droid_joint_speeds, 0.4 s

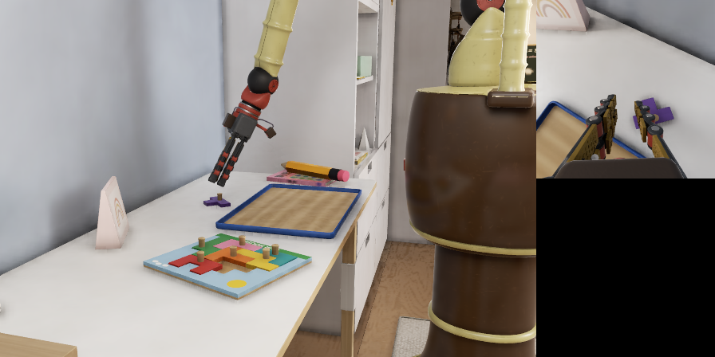R joints -3 47 18 97 -70 -17 36, 680 111 95, 36 29 -89, 63 -78 0, 30. Torso joints 247. Camera -53 1347 400, 42 -88 -22, -91 -42 -1

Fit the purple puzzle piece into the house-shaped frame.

[0.14, 0.10, 0.07, -0.19, 0.23, 0.06, -0.06, 0.77, 0.000]
